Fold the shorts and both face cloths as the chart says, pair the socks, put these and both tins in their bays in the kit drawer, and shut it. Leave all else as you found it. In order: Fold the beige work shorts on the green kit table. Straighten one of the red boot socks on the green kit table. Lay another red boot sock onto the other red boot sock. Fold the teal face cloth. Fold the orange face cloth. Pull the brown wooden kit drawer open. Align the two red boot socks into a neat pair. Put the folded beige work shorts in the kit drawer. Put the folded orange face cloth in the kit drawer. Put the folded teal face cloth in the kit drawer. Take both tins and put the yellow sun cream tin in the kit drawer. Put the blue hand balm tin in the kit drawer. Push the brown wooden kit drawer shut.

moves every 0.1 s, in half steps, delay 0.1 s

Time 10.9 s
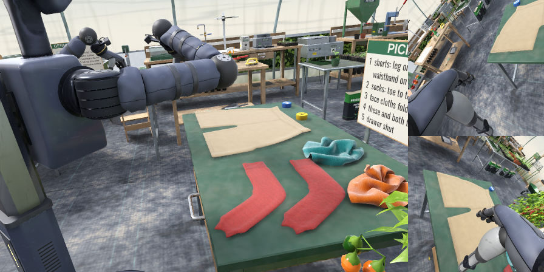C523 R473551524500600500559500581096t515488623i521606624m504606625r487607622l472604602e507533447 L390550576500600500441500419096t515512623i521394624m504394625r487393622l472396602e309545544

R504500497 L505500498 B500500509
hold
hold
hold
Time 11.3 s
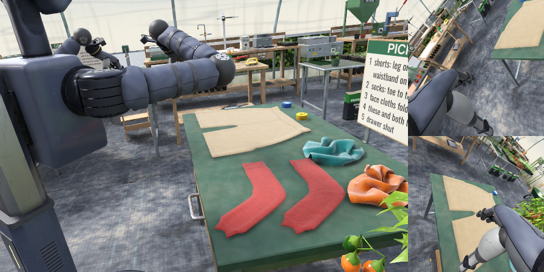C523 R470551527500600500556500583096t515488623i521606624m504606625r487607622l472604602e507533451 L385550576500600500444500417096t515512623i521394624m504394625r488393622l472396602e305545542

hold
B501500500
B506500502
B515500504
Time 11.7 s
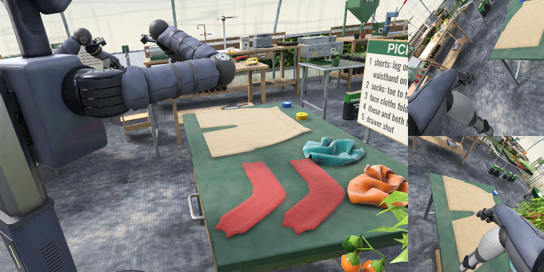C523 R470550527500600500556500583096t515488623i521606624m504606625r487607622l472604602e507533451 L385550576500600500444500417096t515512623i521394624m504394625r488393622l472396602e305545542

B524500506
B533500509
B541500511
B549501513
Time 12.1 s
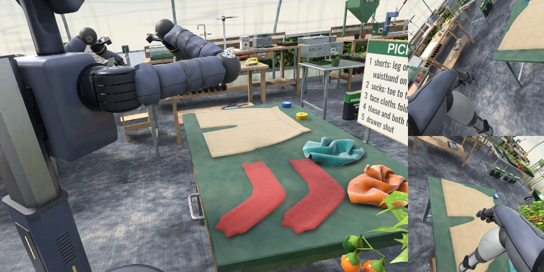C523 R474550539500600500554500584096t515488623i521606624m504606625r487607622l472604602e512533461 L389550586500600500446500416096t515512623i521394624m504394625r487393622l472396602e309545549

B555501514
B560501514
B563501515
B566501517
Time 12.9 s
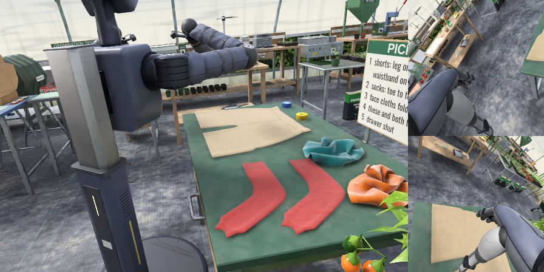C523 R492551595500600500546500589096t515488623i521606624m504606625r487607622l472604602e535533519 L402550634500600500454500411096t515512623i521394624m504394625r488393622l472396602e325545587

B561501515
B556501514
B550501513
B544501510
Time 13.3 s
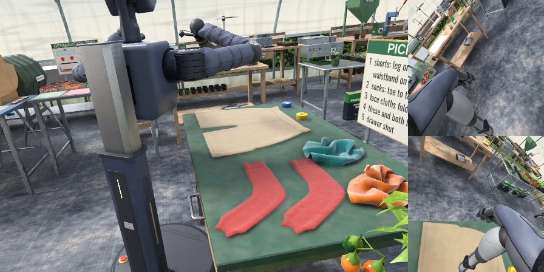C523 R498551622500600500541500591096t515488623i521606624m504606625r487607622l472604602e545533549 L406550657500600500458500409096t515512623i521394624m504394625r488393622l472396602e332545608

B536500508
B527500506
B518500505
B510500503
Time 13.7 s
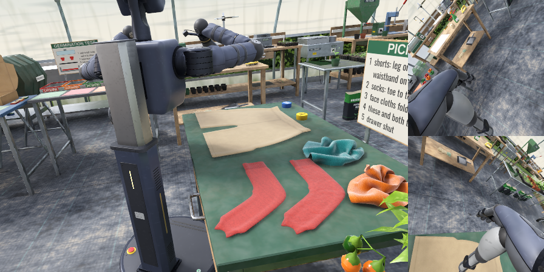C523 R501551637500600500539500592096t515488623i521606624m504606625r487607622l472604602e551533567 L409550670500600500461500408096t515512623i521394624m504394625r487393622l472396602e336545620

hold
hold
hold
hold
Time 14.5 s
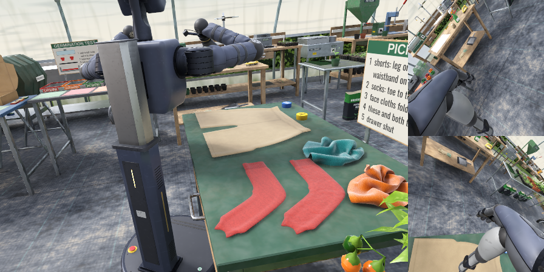C523 R501551638500600500539500592096t515488623i521606624m504606625r487607622l472604602e552533570 L408550671500600500461500408096t515512623i521394624m504394625r488393622l472396602e336545622

R490506497498496508500e504502496
R487512496497496514500e509498491
R483514494496496518500e510502489
R479512492494494521500e510506489
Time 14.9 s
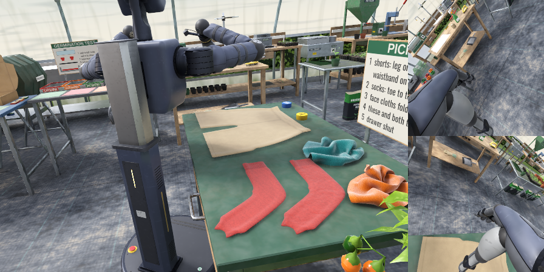C523 R498553638492600498536505593096t515488623i521606624m504606625r487607622l472604602e552533569 L408550671500600500461500408096t515512623i521394624m504394625r488393622l472396602e336545622

R471514490493494528500e511504487
R466514487492494534500e512506486
R465510485490494538500e513506484
R462504483489496544500e513508482
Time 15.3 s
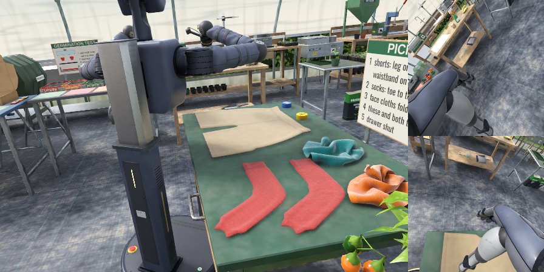C523 R491555635470595491529518594096t515488623i521606624m504606625r487607622l472604602e555534567 L408550671500600500461500408096t515512623i521394624m504394625r488393622l472396602e336545622

R458498481489498548500e519508476
R457490478487500554500e516510477
R459478479484502559500e518510473
R460466482484506563500e520508470
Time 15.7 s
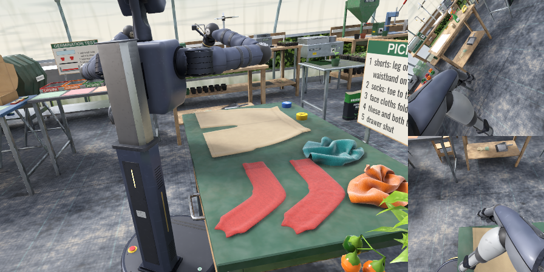C523 R480553630437576482518536591096t515488623i521606624m504606625r487607622l472604602e558536562 L408549671500600500461500408096t515512623i521394624m504394625r487393622l472396602e337545622

R467456486482512567500e521508466
R477442493480516571500e519510467
R490430502478520574500e521508463
R508424511477524578500e518508464
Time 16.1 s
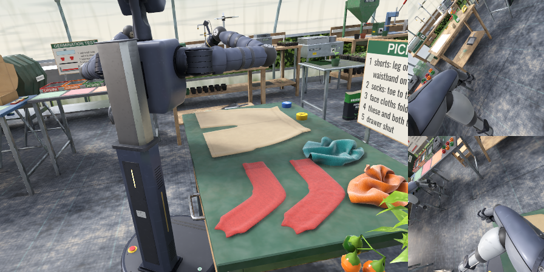C523 R472540628407532482502554584096t515488623i521606624m504606625r487607622l472604602e562538555 L408550671500600500461500408096t515512623i521394624m504394625r488393622l472396602e336545622

R529418523473530580500e517514462
R550416534470534581500e519506458
R573426541468538582500e516510459
R598436549468544582500e516512454
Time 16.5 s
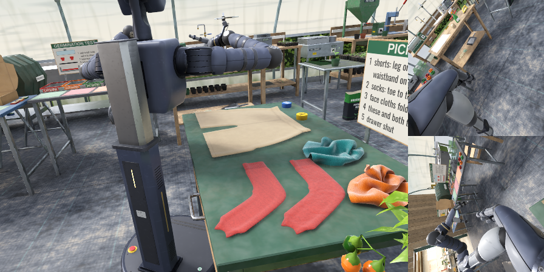C523 R480520635405471505483567572096t515488623i521606624m504606625r487607622l472604602e567539547 L408550671500600500461500408096t515512623i521394624m504394625r488393622l472396602e336545622

R621450554465548583500e515504456
R640472555461550581500e514506454
R658494550460552580500e513506453
R670520540458554580500e511500456
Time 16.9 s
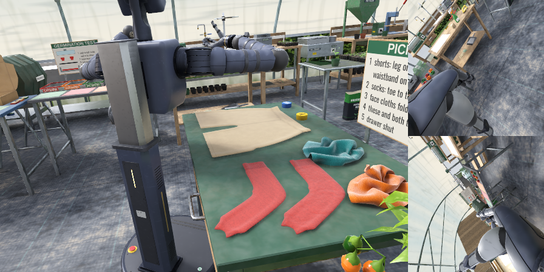C523 R510509649448430549465570563096t515488623i521606624m504606625r487607622l472604602e570541537 L408550671500600500461500408096t515512623i521394624m504394625r488393622l472396602e337545622

R673550529456554579500e509506455
R673572513454556578500e507500459
R665594496453556577500e506502456
R655604477454556578500
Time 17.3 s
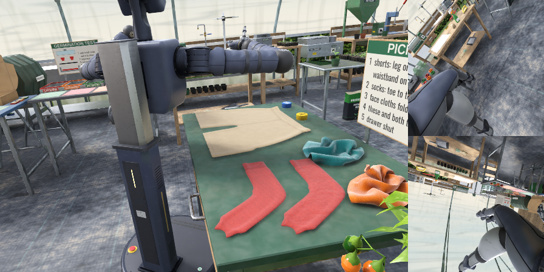C523 R551523655517442580449564557096t515488623i521606624m504606625r487607622l472604602e572541527 L409550671500600500461500408096t515512623i521394624m504394625r488393622l472396602e337545622

R638612462457554581500
R616614451460554585500
R595610445462554589500
R572600440470554592500
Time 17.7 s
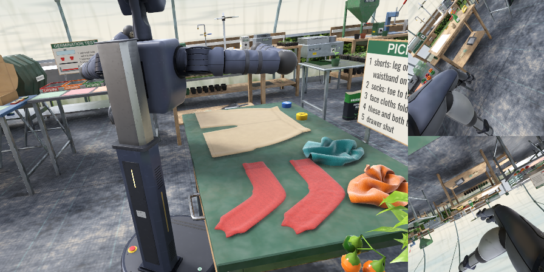C523 R582549646570497572438547562096t515488623i521606624m504606625r487607622l472604602e573541519 L408550671500600500461500408096t515512623i521394624m504394625r488393622l472396602e336545622

R549588442476554593500
R526572448481554591500
R508554457486552587500
R496538467490550578500
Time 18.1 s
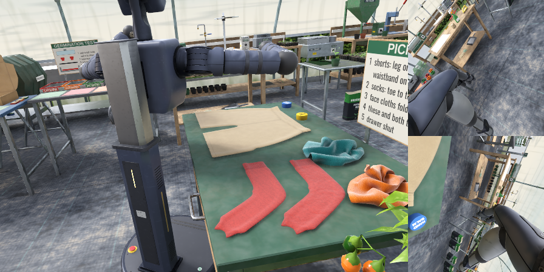C523 R591570632572559536445517582096t515488623i521606624m504606625r487607622l472604602e573541517 L408550671500600500461500408096t515512623i521394624m504394625r488393622l472396602e336545622

R490526475492546570500
R485516481494540562500
R482510487493536555500
R483504489494532548500
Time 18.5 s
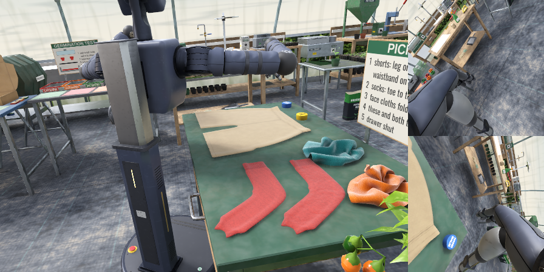C523 R588577626540591512471500596096t515488623i521606624m504606625r487607622l472604602e573542519 L408550671500600500461500408096t515512623i521394624m504394625r488393622l472396602e336545622

R482500491495528542500
R483500494495524536500
R487498496495520529500
R488498496495516524500
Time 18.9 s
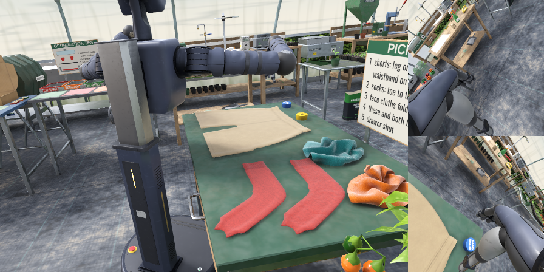C523 R583577624512599503491498600096t515488623i521606624m504606625r487607622l472604602e573542521 L408550671500600500461500408096t515512623i521394624m504394625r488393622l472396602e336545622

R492496498498512517500
R496498500499506511500
hold
R498500499499500502500
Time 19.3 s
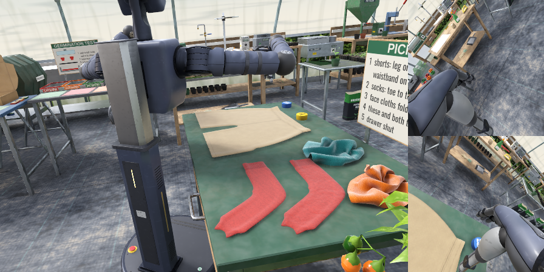C523 R581577623500600500499500600096t515488623i521606624m504606625r487607622l472604602e573542522 L408550671500600500461500408096t515512623i521394624m504394625r488393622l472396602e336545622

hold
hold
R500502500t500503501i500497501m500497500r500497500l500498501 L509500496500504500500t500497501i500503501m500503500r500503500l500502501
R500504500t500511501i500489501m500488500r500488500l500491504 L522502491500510500500t500489501i500511501m500512500r500512500l500509504
R501508498t500512501i500489501m500488500r500488500 L537506485500518500500t500488501i500511501m500512500r500512500l500508504
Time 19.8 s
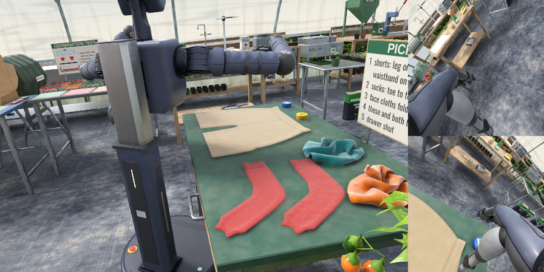C523 R580577623500600500499500600096t515490624i521604625m504604625r488604622l472603603e573543522 L410550670500600500459500409096t515510624i521396625m504396625r488395622l472397603e337545622

R503510499t500512500i500488500m500488500r500489500 L546508480500524500500t500488500i500512500m500512500r500512500
R502510501t500507500i500494500m500495500l501496502 L552512477500526500500t500493500i500506500m500505500r500506500l500505502
R499510502t500510501i500495500m500496500r500494500l501494503 L555512476500528500500t500490501i500505501m500504500r500506500l501507503
R500510500t500504500m500497500r500497500l500494503 L555512476500528500500t500496500i500502500m500503500r500503500
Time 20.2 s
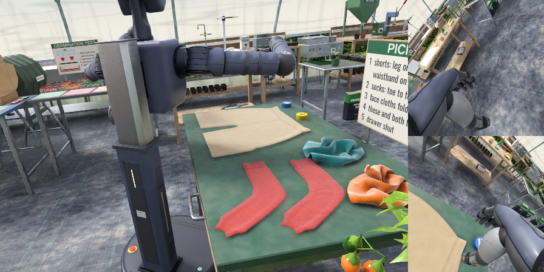C523 R581579623500600500499500600072t515504624i521590626m504591625r488591622l472594607e573543522 L420552666500600500443500418072t515496624i521410626m504409625r488409622l472406607e341547625

R500510500t500508500i500497500m500498500r500496500 L554514478500528500500t500492500i500503500m500502500r500503500
R500512500t501521498i500490500m500494500r500498500 L554516478500530500500t501480498i500510500m500505500
R500512500t500502500i500498500m500498500 L551516479501530498500t500501500i500499500m500501500
R500512500t500492500i500501500m500498500 L548516479499528497500t500507500i500499500m500502500
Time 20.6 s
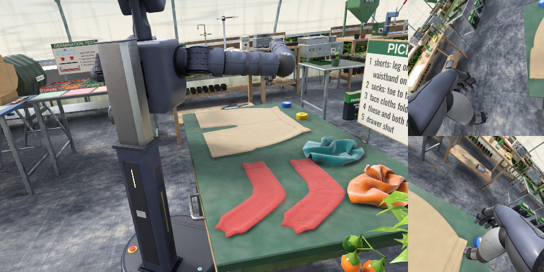C523 R581582623500600500499500600050t516519624i521583626m504586625r488587622l472589609e573544521 L432555661499600500426500433051t516481624i521417626m504413625r488413622l473411609e348550628

R500512500 L548518479498528499500t499512500i500497499
R500510500 L547518479500528500500
R500510500 L546518480500528500500
R500512500 L543520481500530500500
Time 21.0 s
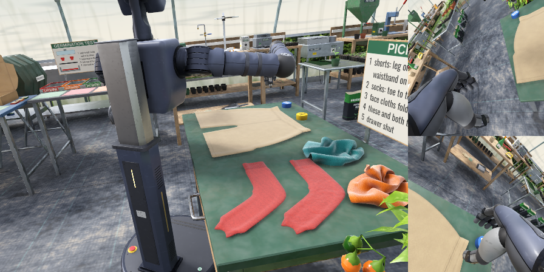C523 R581584623500600500499500600063t515508625i521586626m504586625r488587622l472589609e572545521 L443559656500600500413500450063t515492624i521414625m504414625r488413622l473411609e355553631

R500512500 L540522482500530500500
R500512500 L538522481500528500500
R500510500 L538520483501528498500
R500510500 L537520485501528498500
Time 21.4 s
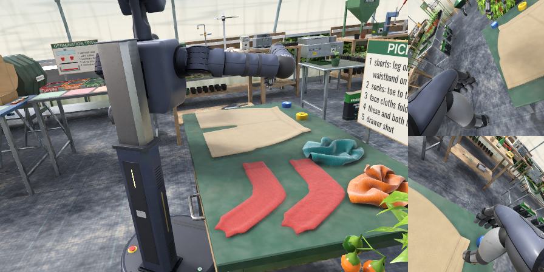C523 R581587623500600500499500600064t515507625i521586626m504586625r488587622l472589609e572546521 L452564652500600500404500471064t515493624i521414625m504414625r488413622l473411609e361556633

R500510500 L535522484500528500500
R500512500 L532526485500528500500
R502512501 L532526485498530499500
R500512500 L534528486500530500500
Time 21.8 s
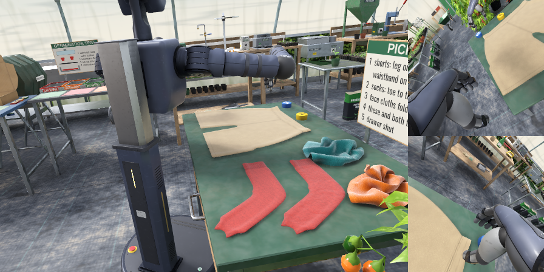C523 R581589623500600500499500600064t515507625i521586626m504586625r488587622l472589609e572546521 L460569649500600500400500492064t515493624i521414625m504414625r488413622l473411609e368559634

R500512500 L531530487500528500500
R500512500 L531530487500528500500
R500510500 L530530486500528500500
R500510500 L530532486500528500500
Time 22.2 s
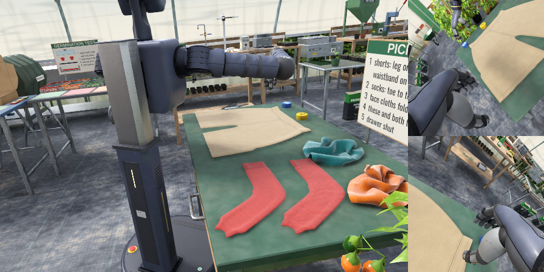C523 R581592624500600500499500600064t515507625i521586626m504586625r488587622l472589609e572547521 L467576646500600500401500515064t515493624i521414625m504414625r488413622l473411609e375562634

R500512500 L529532488501528498500
R500512500 L527534487501528498500
R500512500 L526536488500528500500
R500510500 L523536489500530500500
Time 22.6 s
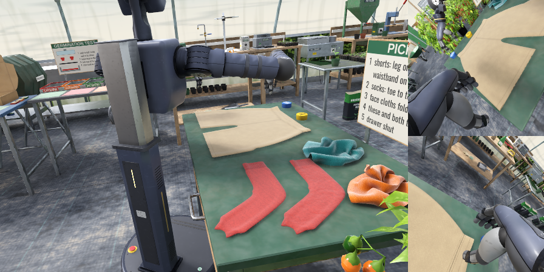C523 R581595624500600500499500600064t515507625i521586626m504586625r488587622l472589609e572548521 L473583643500600500407500536064t515493624i521414625m504414625r488413622l473411609e381565634

R500510500 L523538489500530500500
R500512500 L523540489500528500500
R500512500 L521538490500528500500
R500510500 L518536491500526500500
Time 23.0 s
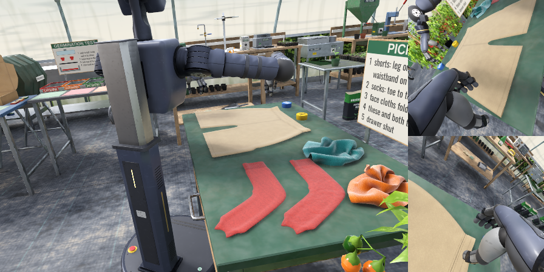C523 R581597624500600500499500600064t515507625i521586626m504586625r488587622l472589609e572549521 L478592641500600500417500556064t515493624i521414625m504414625r488413622l473411609e389568633

R500508500 L517534493500524500500
R500508500 L512528495500520500500
R500506500 L506518496500514500500
L504508497
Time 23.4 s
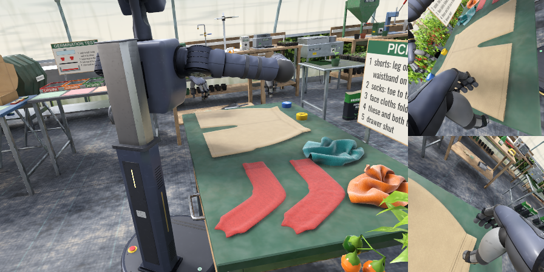C523 R581599624500600500499500600064t515507625i521586626m504586625r488587622l472589609e572550521 L481599639500600500428500569064t515493624i521414625m504414625r488413622l473411609e395569632

hold
hold
R500506500t500503500i500497500m500496500r500496500l501498500 L498506499t500495500i500505500m500504500r500504500l500503500
R502514501t500510500i500491500m500495500r500490500l501490500 L500516500i500506500m500505500r500510500l500510500
R502524501i500495500m500495500r500495500 L500524500t500495500m500505500r500505500
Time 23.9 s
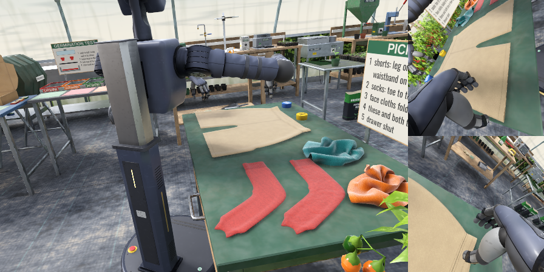C523 R581600624500600500499500600063t515508625i521585626m504585625r488586622l472588610e571550521 L482600639500600500429500570062t515492624i521415625m504415625r488414622l473412609e396570631

R504532502t500504500i500496500m500495500r500495500l500497499 L498532499t500496500i500505500m500505500r500505500l499503500
R504536502t500498500m500498500r500497500l499499500 L499536497t500496500i500504500m500505500r500503500l499501500
R504538502t500507499i500494499m500498499 L501538498t500496500l500501500
R502540501t500502500i500498500m500497500 L501540498m500501500
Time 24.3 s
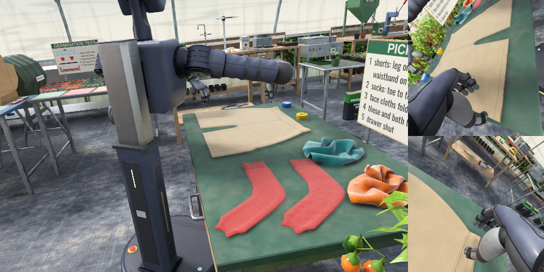C523 R582606624500600500499500600049t515515625i521579626m504579625r488578622l473580609e571552522 L482606639500600500429500570049t515486624i521422625m504422625r488421622l472420609e396573630

R500540500t500508499i500495500m500497500 L498540499t501489498i500506499m500503499
R502536501t500499500i500501500 L498536499t500497500i500502500m500501500
R500534500 L500534500t500501500i500499500
R500526500 L500526500
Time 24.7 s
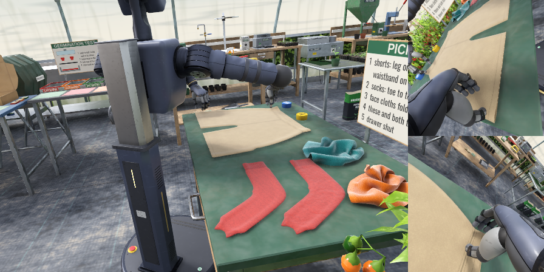C523 R583615624500600500499500600040t515521624i521574625m504576625r488577622l472579610e570556523 L482615639500600500429500570037t516478623i521427625m504425625r488423622l473421609e395576628

R500518500t500498500 L500518500
R500508500
hold
hold
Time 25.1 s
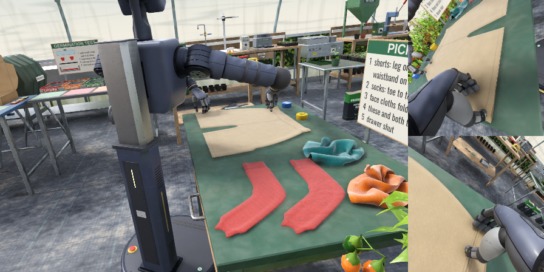C523 R583619624500600500499500600044t515517624i521576625m504576625r488577622l472579610e569558524 L482619639500600500429500570043t515482624i521424625m504424625r488423622l473421609e396577627

L500500500
R500500500 Le496496504
R500502500e502494501 L500504500
R500506500 L498508499
R500508500 L498508499
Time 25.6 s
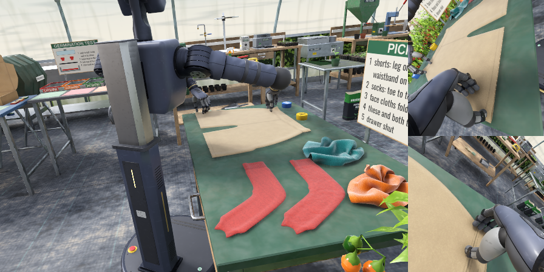C523 R583620624500600500499500600044t515517624i521576625m504576625r488577622l472579610e569557524 L482620639500600500429500570043t515482624i521424625m504424625r488423622l473421609e395577627

R498510499 L500508500
L500506500
Rm500501500
R500504500
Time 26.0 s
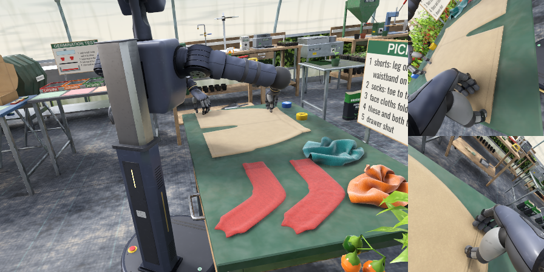C523 R583621624500600500499500600044t515517624i521576625m504576625r488577622l472579610e569557524 L482621638500600500429500570043t515482624i521424625m504424625r488423622l473421609e395577627

Lm500499500
Rt500504500i500496500m500497500r500496500l500497500 Lt500496500i500503500m500504500r500504500l500503500
R499504497t500505500m500496500r500495500l500496500 L503502499i500504500r500505500l500504500
R498504495i500496500r500495500 L504502497m500505500r500505500l500504500
R501504494t500504500i500496500m500496501r500495500l501496500 L504502497t500496500i500504500m500505500r500505500l500504500
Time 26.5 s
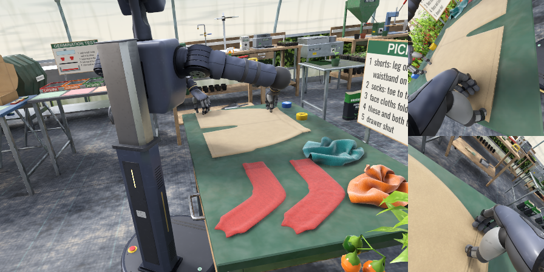C523 R582621624500600500499500600038t515520624i521573625m504573625r488573622l472576610e569557524 L482621638500600500429500570038t515479624i521427625m504427625r488427622l473424609e396577627

R501504494t500504500i500496500m500496501r500495500l501496500 L504502497i500504500m500505500r500505500l500504500
R501504494t500504500i500495500m500496500r500495500l500496500 L504502497t500497500m500505500r500505500l500505500
R501504494t500504500i500495500m500495500r500494500l500496500 L504502496t500497500i500504500m500505500r500505500l500505500
R501504494t500504500i500495500m500495500r500494500l500495500 L504504496t500496500m500505500r500505500l500505500
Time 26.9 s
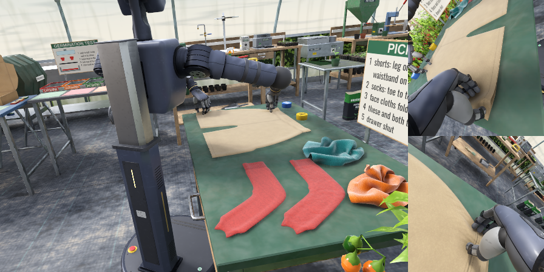C523 R583621623500600500499500600030t515524624i521569625m504568625r488568622l472571610e569557523 L483621637500600500429500570031t515476624i521431625m504431625r488433622l473429609e396578627

R499504493t500504500i500495500m500496500r500494500l500495500 L504504496i500503500m500505500r500505500l500505500
R499504493t500504500i500495500m500496500r500494500l500494500 L504502497t500496500i500503500m500505500r500505500l500505500
R501504494t500504500i500495500m500496500r500494500l500494500 L504502497t500496500i500503500m500505500r500505500l500505500
R502504492t500504500i500494500m500496500r500494500l500494500 L504504497t500496500i500503501m500505500r500505500l500505500
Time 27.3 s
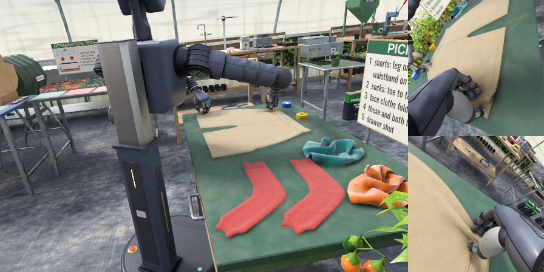C523 R582621622500600500499500600020t515528624i521563626m504563625r488560622l472565610e570557522 L484621636500600500429500570022t515473624i521435625m504437625r488439622l472436609e397578627

R502504492t500505500i500494500m500496501r500494499l500494500 L504504496t500496500i500503501m500505500r500505500l500506500
R502504492t500505500i500494500m500496501r500494499l500494500 L504504496t500496500i500504500m500505500r500505500l500506500
R501506494t500505500i500493499m500496500r500494500l500494500 L504504497t500495500i500505500m500505500r500505500l500506500
R500506496t500505500i500493499m500495500r500495500l500494500 Lt500495500i500505500m500505500r500506500l500506500
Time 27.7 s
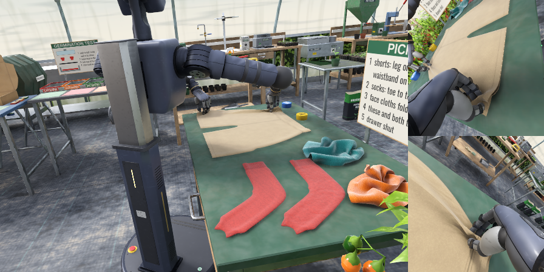C523 R583621620500600500499500600009t515534624i521558626m504557625r488553622l472557610e570556520 L485621636500600500429500570012t515468624i521441625m504442625r488445622l472443609e397578626

Rt500506500i500493499m500495500r500495500l501494500 L500504500t500495500i500504500m500506500r500506500l500506500
Rt500506500i500493499m500495500l501495499 Lt500495500i500505500m500506500r500505500l500505500
Rt500502499i500493498m500494499 Lt500494500i500505500m500506499
Ri500493498m500494499 Lt500493499i500506499m500501499
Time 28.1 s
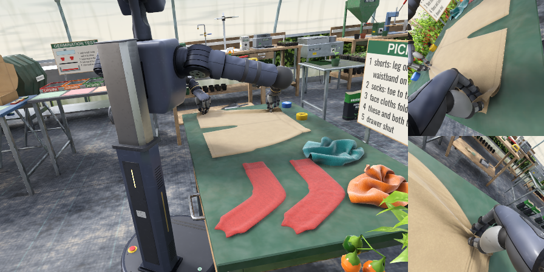C523 R582621620500600500499500600003t515535626i522554626m504553626r487549622l473550609e570556520 L485621635500600500429500570004t515464625i521445626m504447626r488452622l472450610e398578626

Rt501512497i499494498m500497498 Lt500492499i500507498
Rt503528491i498487495m500495497 Lt501490497i500506498m500503499
Rt505541481i497480490m501491494 Lt502475490i499514495m501508497r500501499
Rt506543477i497477488m501488493 Lt505463481i498521491m501512495
